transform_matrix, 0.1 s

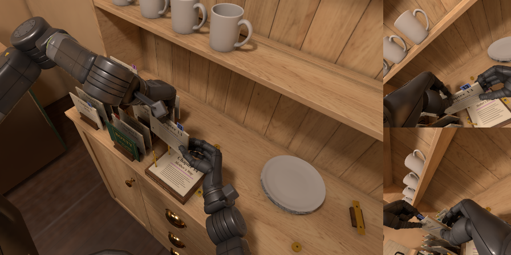R 477 -15 206, -19 98 5, 98 19 -3, 12, tips 15 31 125, 21 58 126, 4 58 126, -13 59 122, -27 61 109. L 464 59 265, 8 2 -100, -98 -20 -9, 0, tips 15 -40 124, 18 -54 126, 7 -45 63, -10 -43 56, -22 -42 51. Base. Camera 219 -300 726, 45 47 -76, 75 -66 3
right matrix: 0.043 0.981 -0.187 0.477 -0.047 0.189 0.981 -0.015 0.998 -0.033 0.054 0.206; gripper: 0.012; thumb: 0.015 0.031 0.125; index: 0.021 0.058 0.126; middle: 0.004 0.058 0.126; ring: -0.013 0.059 0.122; little: -0.027 0.061 0.109
left matrix: 0.197 -0.977 0.084 0.464 -0.980 -0.196 0.022 0.059 -0.006 -0.086 -0.996 0.265; gripper: 0.000; thumb: 0.015 -0.040 0.124; index: 0.018 -0.054 0.126; middle: 0.007 -0.045 0.063; ring: -0.010 -0.043 0.056; little: -0.022 -0.042 0.051
base: 0.000 0.000 0.000

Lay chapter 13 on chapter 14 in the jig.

right matrix: 0.043 0.981 -0.187 0.477 -0.046 0.189 0.981 -0.016 0.998 -0.034 0.054 0.204; gripper: 0.006; thumb: 0.014 0.032 0.125; index: 0.021 0.051 0.125; middle: 0.004 0.052 0.125; ring: -0.013 0.054 0.122; little: -0.027 0.055 0.109
left matrix: 0.197 -0.977 0.083 0.464 -0.980 -0.196 0.023 0.058 -0.006 -0.086 -0.996 0.263; thumb: 0.018 -0.054 0.119; index: 0.019 -0.040 0.120; ring: -0.011 -0.043 0.055
